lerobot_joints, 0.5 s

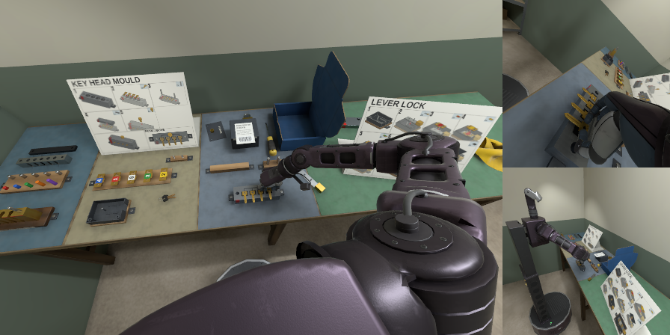R joints 46 63 -87 101 97 -31 -57, 372 -196 44, 0 0 -100, 26 97 0, 6, tips 14 25 91, 15 51 92, 6 38 53, -8 35 47, -18 35 42. Torso joints 793. Base. Head -21 58. Camera 115 -28 678, 50 -19 -85, -36 -93 0
{"j1.pos": 45.8, "j2.pos": 63.5, "j3.pos": -86.8, "j4.pos": 100.6, "j5.pos": 97.3, "j6.pos": -31.1, "j7.pos": -57.2, "grip.pos": 7, "thumb_x.pos": 14.3, "thumb_y.pos": 25.5, "thumb_z.pos": 90.6, "index_x.pos": 14.9, "index_y.pos": 50.5, "index_z.pos": 92.3, "middle_x.pos": 5.7, "middle_y.pos": 37.6, "middle_z.pos": 53.1, "ring_x.pos": -8.1, "ring_y.pos": 35.3, "ring_z.pos": 46.7, "little_x.pos": -18.5, "little_y.pos": 35.2, "little_z.pos": 42.4, "t1.pos": 792.8, "forward.pos": 0.0, "left.pos": 0.0, "turn_left.pos": 0.0, "pan.pos": -21.4, "tilt.pos": 57.9}

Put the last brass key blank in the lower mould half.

{"j1.pos": 44.7, "j2.pos": 62.6, "j3.pos": -86.9, "j4.pos": 99.3, "j5.pos": 97.0, "j6.pos": -29.7, "j7.pos": -57.1, "grip.pos": 0, "thumb_x.pos": 15.3, "thumb_y.pos": 34.3, "thumb_z.pos": 86.6, "index_x.pos": 16.3, "index_y.pos": 42.7, "index_z.pos": 88.4, "middle_x.pos": 5.7, "middle_y.pos": 37.6, "middle_z.pos": 53.0, "ring_x.pos": -8.2, "ring_y.pos": 34.6, "ring_z.pos": 47.5, "little_x.pos": -18.2, "little_y.pos": 35.2, "little_z.pos": 42.2, "t1.pos": 792.8, "forward.pos": -0.1, "left.pos": 0.0, "turn_left.pos": 0.0, "pan.pos": -21.3, "tilt.pos": 57.7}
